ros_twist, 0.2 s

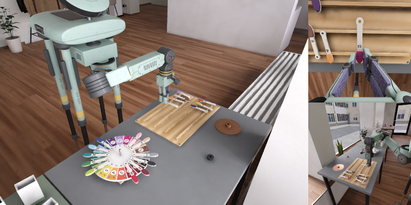R 528 172 67, 0 0 -100, 13 -99 0, 17. Base. Camera 1204 -535 690, -61 57 -55, 68 73 -1

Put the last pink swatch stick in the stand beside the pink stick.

twist: {linear: {x: 0.058, y: -0.246, z: 0.035}, angular: {x: 0.03, y: -0.02, z: -0.93}}
gripper: {position: 0.012}
cmd_vel: {linear: {x: 0.000, y: 0.000}, angular: {z: 0.00}}
